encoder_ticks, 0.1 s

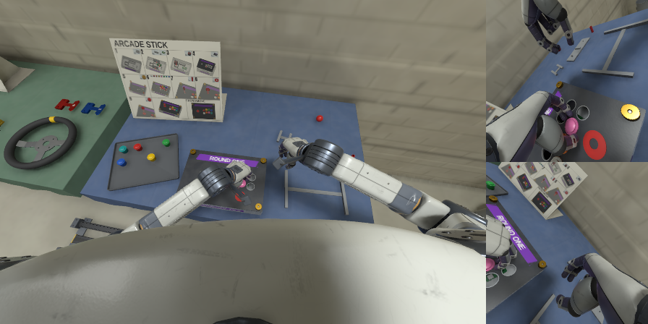R joints 15 50 -46 132 16 -76 53, 416 -175 163, 0 0 -100, 99 15 0, 32, tips 15 23 124, 24 70 125, 6 71 125, -10 40 66, -21 39 59. L joints 9 21 -53 115 9 -67 18, 374 -12 76, 0 0 -100, -75 66 0, 33, tips 15 -21 124, 24 -69 126, 6 -70 125, -10 -43 56, -22 -42 51. Torso joints 777. Base. Head -3 62. Camera 114 -3 729, 47 -2 -88, -5 -100 0
2222,2612,1528,3553,2235,1178,2646,32,15,23,124,24,70,125,6,71,125,-10,40,66,-21,39,59,2148,2288,1445,3357,2153,1284,2250,33,15,-21,124,24,-69,126,6,-70,125,-10,-43,56,-22,-42,51,777,0,0,2048,2015,2752

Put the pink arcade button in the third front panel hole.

2222,2612,1528,3553,2235,1178,2646,32,15,23,124,24,70,125,6,70,125,-10,40,66,-21,39,59,2148,2287,1445,3357,2153,1284,2250,40,15,-19,124,24,-74,125,6,-74,125,-10,-40,61,-22,-41,55,777,0,0,2048,2015,2752
